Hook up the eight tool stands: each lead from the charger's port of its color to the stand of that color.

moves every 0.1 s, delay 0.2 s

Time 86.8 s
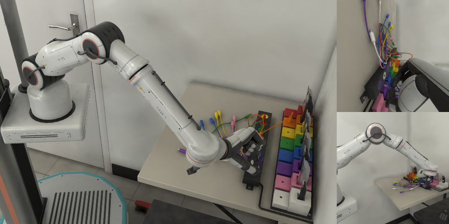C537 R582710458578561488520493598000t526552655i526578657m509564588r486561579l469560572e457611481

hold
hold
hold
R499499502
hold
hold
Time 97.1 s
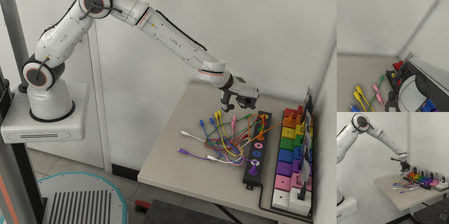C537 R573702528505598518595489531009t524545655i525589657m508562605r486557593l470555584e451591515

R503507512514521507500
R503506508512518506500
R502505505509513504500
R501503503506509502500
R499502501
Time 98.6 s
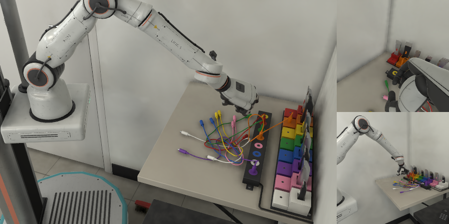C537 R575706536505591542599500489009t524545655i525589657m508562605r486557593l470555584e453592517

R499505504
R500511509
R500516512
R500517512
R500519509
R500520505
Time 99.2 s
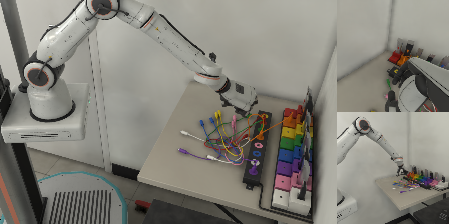C537 R576711540504591542599500490009t524545655i525589657m508562605r486557593l470555584e456595519

R500521501
R499522500
R499518500
R499513500
R499507499
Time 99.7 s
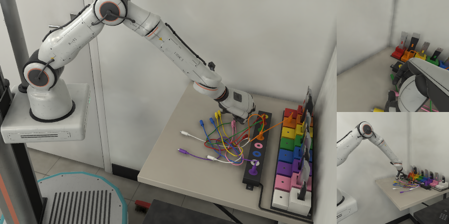C537 R576723542504591542599500490009t524545655i525589657m508562605r486557593l470555584e461600519

R499503499
R499501497
R498502494
R498502493
R499500493
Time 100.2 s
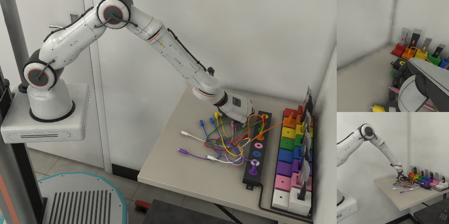C537 R576727541505591542599500490009t524545655i525589657m508562605r486557593l470555584e462601518

R499501496
R499502499
R499502500
hold
hold
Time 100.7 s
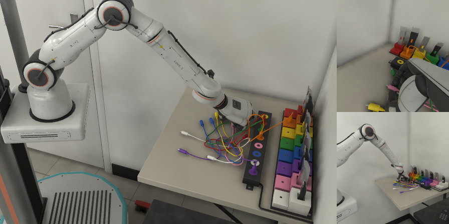C537 R576727539505591542599500490009t524545654i525589657m508562605r486557593l470555584e462602517

Rt500499501
Rt500500501i499499500
Rt500504500i500495500
R499503501501500500500
R499503501500500500500t500504500i501495500
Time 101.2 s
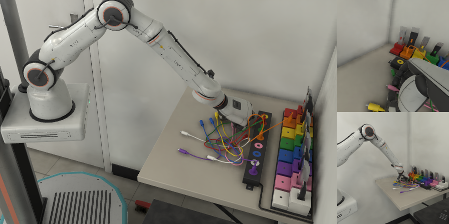C537 R576727539505591542599500490008t525546654i525588657m508561605r486557593l470555584e462602517

R498502500499500500500i501495500
Rt499502500
Rt499502500i500495500
Rt499503500i500495500
Rt499499501
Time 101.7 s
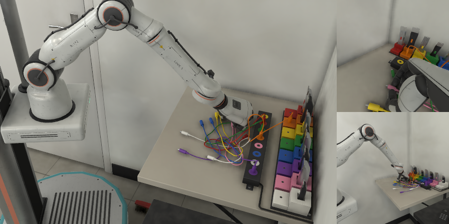C537 R576728539505591541599500490000t525550654i526582656m508562605r486557593l470555584e462602517

Rt500503499i501496498
Rt501509496i502491495m500500496r500501496l500501497
Rt501515493i502486492r500500496l501500496
Rm500500495r500500496l501501496
R499502500501500500500m500500495r500500496l501501496
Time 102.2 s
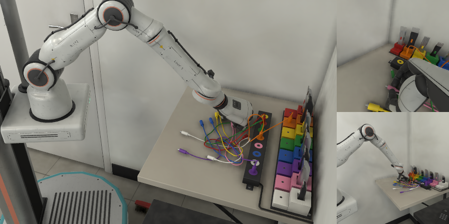C537 R576728539505591541599500490000t525552653i526579656m509562602r486558590l470556582e462602517

Rr499500496
Rm500500496r499501496l500501497
Rm500500496r500501496l500501497
hold
Rm500500496r500501496l500501497
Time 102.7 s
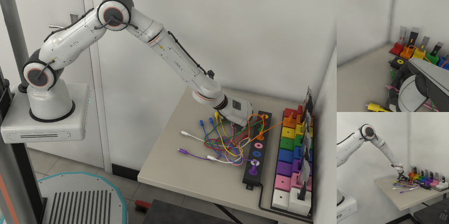C537 R576728539505591542599500490000t525552653i526579656m509562596r486558585l470557577e463602517

Rm500501496l500501497
hold
R499501500m500502498r499502498l500501499
R499497500
R499492499
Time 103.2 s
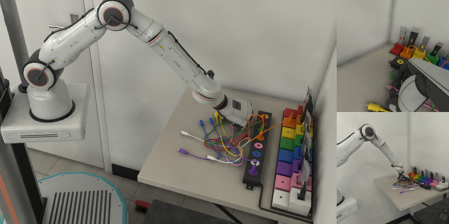C537 R576728539505591542599500490000t525552653i526579656m509563590r486559581l469559573e463602517

R500490498500501498500t501512495i502488494m500500499r500502499l500500499
R502491498499501496500t501508497i502492496
R504494498499502494500t501506498i501494498
R505496498499502492500
R505499497499502491500t501507497i501493496
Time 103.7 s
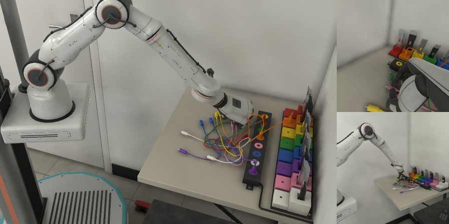C537 R577724538510591541599494488000t524552654i526579656m509564589r486562579l468559572e461600517

R506500497499503490500t501509496i502491495
R506501497499503491500t501511495i502489494
R504504497499503493500t501512495i502488494
R503505497500502495500t502510496i502490495
R501505499t502512495i502489494
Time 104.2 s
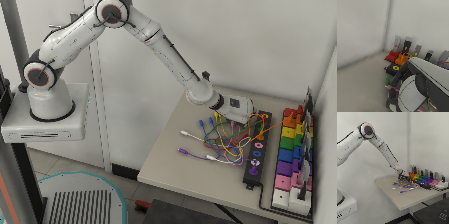C537 R581724537525589539597480484000t524552654i526579656m509564589r486562579l468559572e462601518

R500504499t502514494i503487493
Rt501515493i503486492
hold
hold
hold
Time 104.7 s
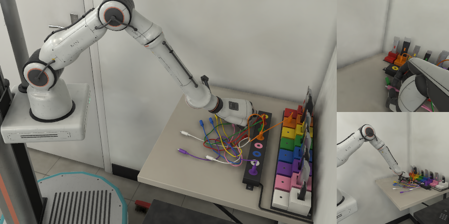C537 R582726536528588538596477483000t525553654i528579656m509564589r486562579l468559572e463602518

hold
hold
R499500500500500501500
Rt501511495i501489494m500500503r500499502l501499502
Rt500502498i499499497m500498509r500500505l501499505
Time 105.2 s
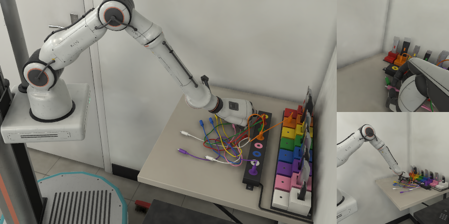C537 R582726536528588538596477483000t525553654i528579657m509564589r486562579l468559572e463602518

R499499499500500499500t499494501i498508500m500499511r500494509l502496508
R499497499t499492501i497510500m500500509r500497511l501498506
R499493500500500499500t499491501i498509501m500500508
R499486500t500493500i499504500m500499505r500501505l500500502
R499480500t500498500m500500503r500500503l500500502
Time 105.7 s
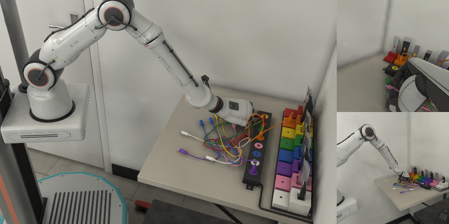C537 R582725536528588538596478483009t524546655i525588656m509562602r486557591l469556580e462602518

R499474500t500501500i500499500m500500502l500500502
R499473501500499500500l501500502
R499471502499497499500l501500502
R499473502497496499500l501500502
R498476505494491498500
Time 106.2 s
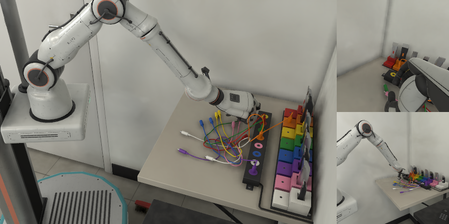C537 R582714536528588538596477484010t524544655i525589657m509562605r486557594l469556583e456595518

R496480508491486496500
R494486506491483496500
R493490503492483498500l500499501
R491494499494483500500
R489495496496485502500
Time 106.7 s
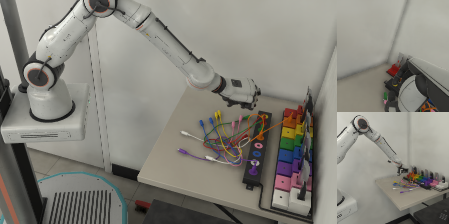C537 R580704539524592531595471512010t524545655i525589657m509562605r486557594l470556584e452592518

R488497493497487504500
R487498491499490506500
R489501487502496509500
R491504484505502511500
R496507483508506512500
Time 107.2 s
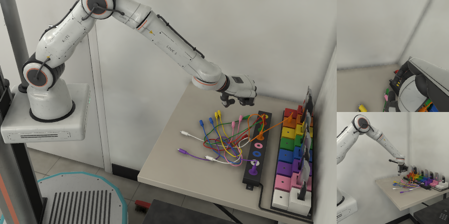C537 R574703536512595530592478532009t524545655i525589657m509562605r486557594l470555585e453592514

R500507483508509510500
R502506485507509508500
R501503490505506505500
R500501495502503502500
hold
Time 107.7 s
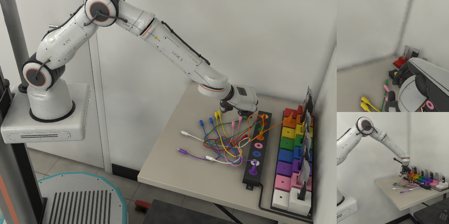C537 R572706528499591542598492519009t524545655i525589657m509562605r486557594l470555585e456596509

hold
R499507501499498499500
R498515501499495499500
R498519500500494500500
R498519500500494500500
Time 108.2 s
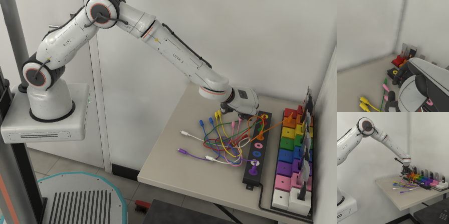C537 R572709527498591542598493519009t524545655i525589657m509562605r486557594l470555585e458598509

R498519500500495500500
R498520500500495500500
R499520500500496499500
R500519500
R499515501500499500500
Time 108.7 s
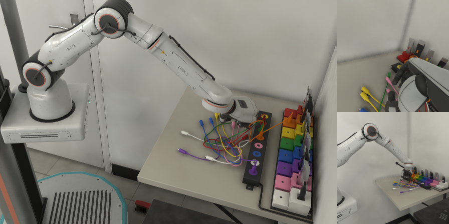C537 R571720527494591541595493529009t524545655i525589657m509562605r486557594l470555585e464606506

R499511501
R499509501l501501500
R499508500
hold
hold
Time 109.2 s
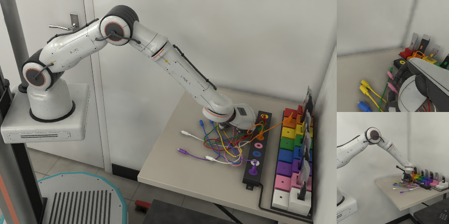C537 R571727528493591541595493531009t524545654i525589657m509562605r486557594l470555585e466610506

hold
R498502500501500500500i500498500
R498503500t499504501i500495500
hold
R499502501499500500500i501495500
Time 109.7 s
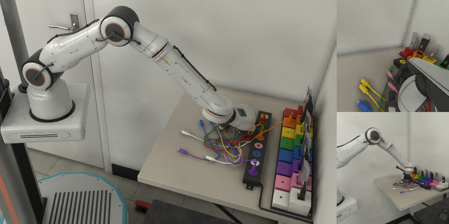C537 R571727527493591541595493531008t525546654i525588657m509562605r486557594l470556585e466610506

R499502501500500500500t499502501i501495500
R499502501502500500500t499502501i501495500
Rt499503500i500494499
R498503501500500500500t499498500i500499499
Rt499503499i500495498m500500498r500500498l500500499
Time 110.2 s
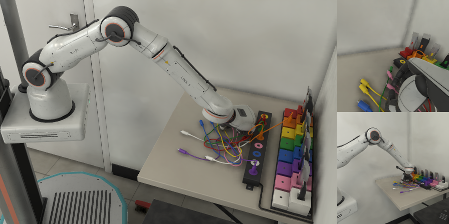C537 R572727527493591541595493531001t525549655i526581657m509562606r486557594l470556585e466610505

R498502501t499503499i501495498m500500496r500500496l500500497
Rm500500496l500500496
Rt500504499m500500496r500501496
Ri501495498m500500497l500500498
Rt500505499m500500497r500501497l500501498
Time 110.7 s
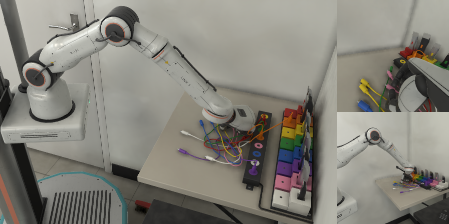C537 R571728527493591541595493531000t525550654i526579656m509562602r486557591l470556581e466610506

R499502500501500500500i501494497m500500498l500501498
Rt500506498i501494497m500500498r499501498
hold
Rt500507498i501492496m500500498r500501498l501500498
R499501501500500500500
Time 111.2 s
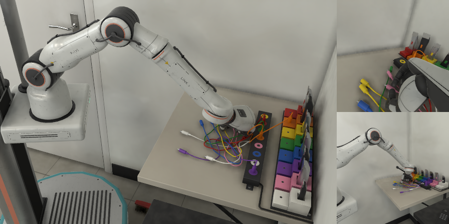C537 R572728527493591541595493531000t525551653i526578657m509562598r486559587l469557579e466610506

Rt500508498m500501498r500500498
Rt500509497i502491495m500501498r499500498l500501499
hold
R499500500t501510496i502490494m500500498r500501498l500501498
R499496500
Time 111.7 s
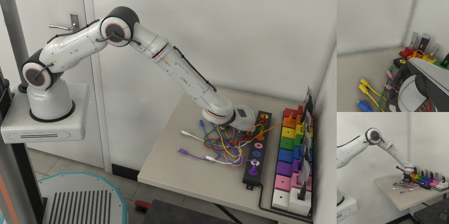C537 R572728527493591541595493531000t525551653i526578656m509563595r486559584l469558576e466610506

R500490499499500499500t501511496i502489494m500500498r500501498
R500483500m500501497r500501498l501500498
R499478500t501507498i501493497m500501497r500501497l500501498
R499475500m500501497l500501498
R499473501500499500500t501509497i501491496r499501498
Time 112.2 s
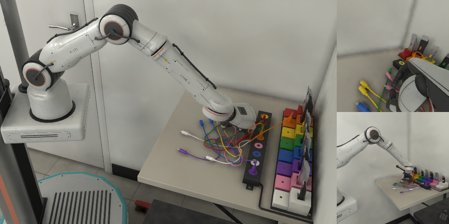C537 R572723527494591540595493530000t524552654i526578656m510564591r486560582l469558574e464606506

R498472502498498499500t502511496i502490495
R498473503495497496500t502512495i502488494
R499473505490495493500t502513494i503487493
R501474504486494490500t502515493i503486492
R505475500483494487500
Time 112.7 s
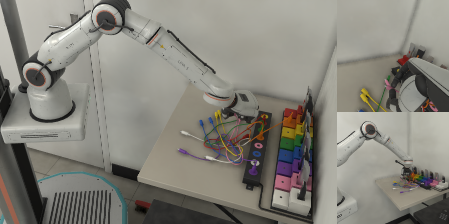C537 R572709528497593535594490534000t524552655i526578657m510564589r485561580l469559572e457598509

R510477495482497486500t502513493i501487492
R515479490483502487500t502515492i502486491
R517480486484506487500t503513493i503487492
R518482482485509488500t503515493i503486492
R518484480485512489500
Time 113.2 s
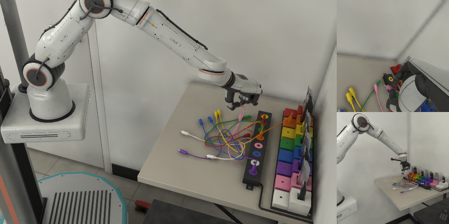C537 R579697524519598506589481542000t524552655i526578657m510564589r485561580l469559572e449589515

R520486476484515490500
R518488475483516492500
R512491480486514494500
R509493484488512496500
R508494482486512497500
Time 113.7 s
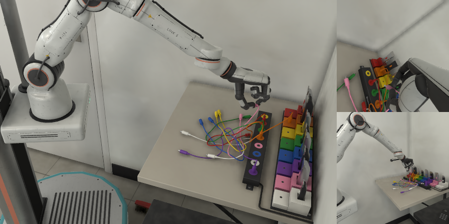C537 R590689509533590470593474525000t524552655i527577657m510564589r485561580l469559572e448588520

R507497479484513499500
R506499479483513500500
R503501480482512502500
R500503481481510504500
R498506482481509506500
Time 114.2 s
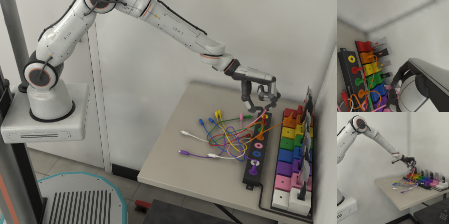C537 R593687498526578443597477512000t524552655i527577657m510564589r485561580l469559572e454593525

R496510484482508507500
R495514487485507506500
R496519492489504505500
R497523495493502503500
R498528497
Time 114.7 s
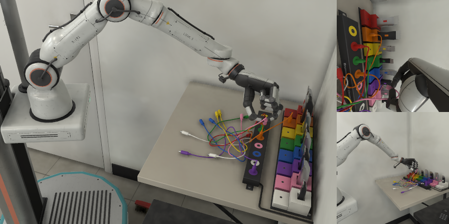C537 R591692489508559420599490502000t524552655i527578657m510564589r485561580l469559572e463602529

R499528499
R499525499500500500500t502514493
R499520499t502509496i501491495m500500499r500501499l500500499
R499514499t501507497i501492496
R499509500
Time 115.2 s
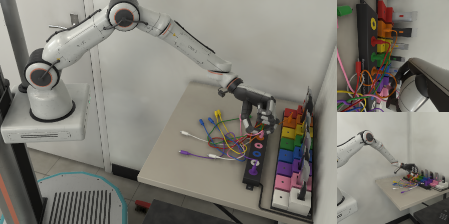C537 R590706488506556417600492502000t524552655i527578657m510564589r485561579l468559572e468610530

R499503500l501500500
hold
hold
hold
R499503500
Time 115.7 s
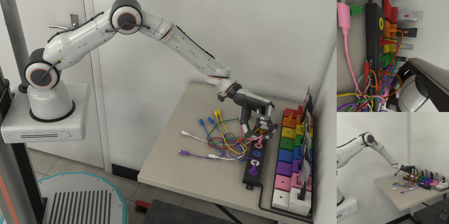C537 R590709488506556417600492502000t524552655i527578657m510564588r486562579l468560572e469611530

R499506500
R499507500
R499505500501500500500
R499503500
R499501500
R499500501
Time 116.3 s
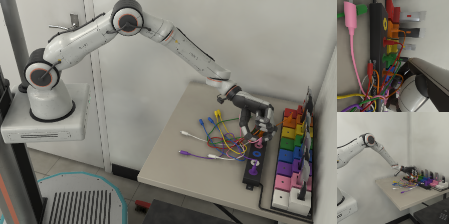C537 R590712488506557418600492502000t524552655i527578657m510564588r486562579l468560572e470612530

R499500502
R500502503t501509496m500500501
R500503505t502510496i502490495
R499502506t503512495i502489494
R499502506t503513494i502487492
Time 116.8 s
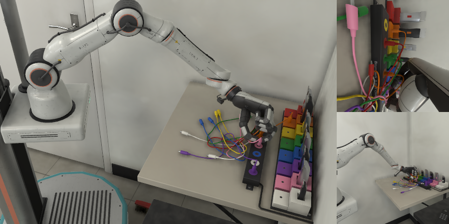C537 R590713489506557418600492502000t523552655i527578657m510564589r486562579l468560572e470613530

R499502503t503515493i502485491
R499502501t503516492i502484490
hold
R498501500t504516492
hold
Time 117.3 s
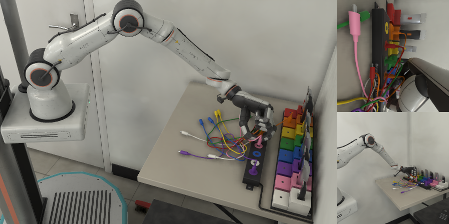C537 R590713490506557418600492502000t522552655i526578658m510564589r486562579l468560572e470613531

R499501500
Rt504519490i504481488r500500501l501500501
R499502501499500500500t506528484i506473481
R499502501498500500500t506530482i506471479
R499503501
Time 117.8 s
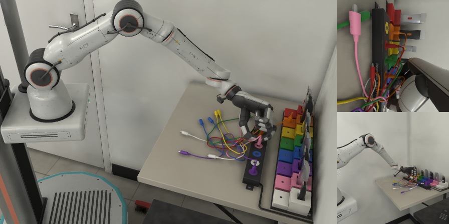C537 R590713490506556418600492502000t522552655i526578658m510564589r486561580l469560572e470613531

R499504501498500500500r500500499
R498506501499500499500
R498508501499500498500
R497509500500500498500
R497510500500500498500
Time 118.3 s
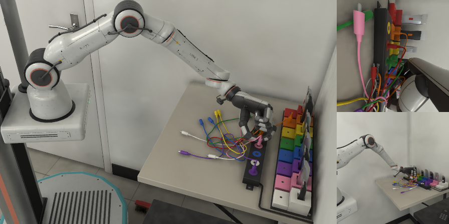C537 R590714490507554416600490502000t522552655i526578658m510564589r486561580l469559572e471615532

R497510499500500497500
R497510500
R498507500501500499500
hold
R498507499501500500500
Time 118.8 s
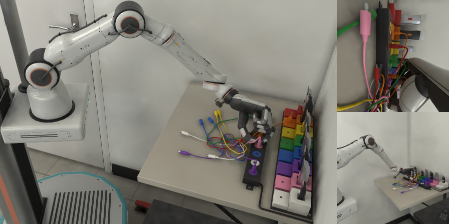C537 R590716490510554417599486502000t520553654i526578658m510564589r486561580l469559572e471615532

hold
hold
R499503500500501500500t508529483i506471479
R500500500t507521489i504479485m500499503r500499502l501499502
R500499500t505505496i501496494m499497510r500498504l501498503
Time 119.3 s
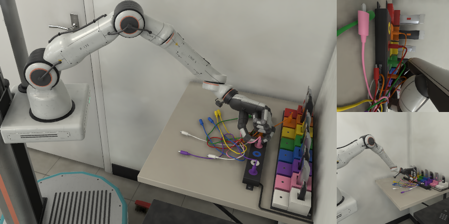C537 R590716490510555417599485502000t520553654i526578658m510564589r486561580l469559572e471615531

R499498500500499500500t505493500i499509498m499500511r500497512l501497510
R499496503t504492501i498511499m500499507r500497510l501498506
R499492507t503491501i498511500m500500505l500499504
R499486512t501493501i499504501m500500506r500500503l500500502
R498480516501500499500m500501507r500500503
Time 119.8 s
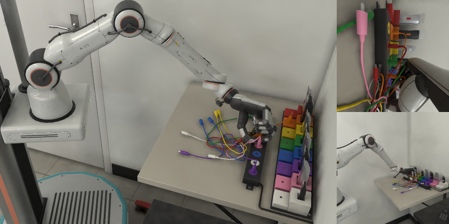C537 R590715491510556418599485502007t524547654i525587656m509562600r486557591l470556581e470613532

R496477517504501499500m500501507r500500502l501500502
R494477516507501499500m500500503l501500502
R490480513511500498500t500501500m500500499
R486484511515500498500t500502500i500499499m500500497l500499502
R483488510518499498500t500504499i501496498m500500497l500499500
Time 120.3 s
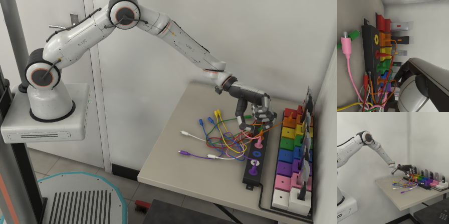C537 R589705500511561422599483501014t525541655i525590657m509562608r486557594l470556583e464604534

R482493510518498499500t500507497i501494497m500499495r500500496l500500497
R480497509519497500500t500510496i501491496l501501496
R479499510520497501500t499500501i499502502m500500501r500500501l501500501
R478501509519496501500
R477502510519496501500i499506503
